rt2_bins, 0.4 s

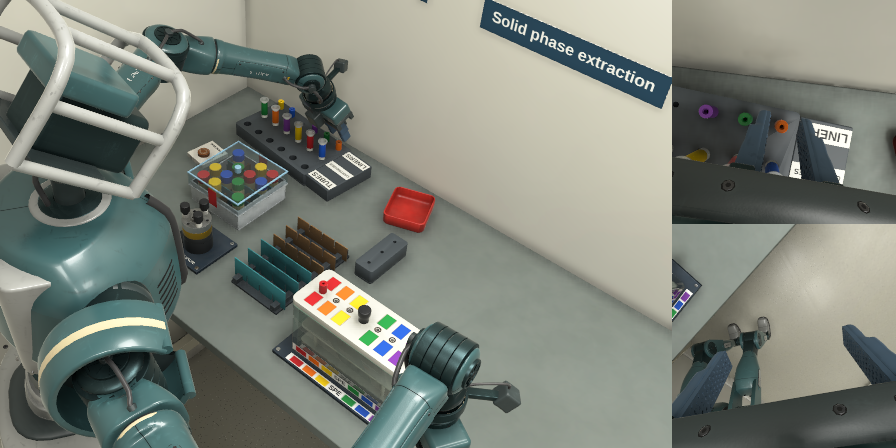R 381 -380 277, 0 0 -100, 0 -100 0, 110. L 594 533 81, 42 18 -89, 41 -91 1, 28. Base. Camera 59 -855 1188, 27 68 -68, 95 -32 6

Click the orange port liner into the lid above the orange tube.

0 128 128 128 128 128 128 0 128 128 108 128 128 128 191 128 128 128
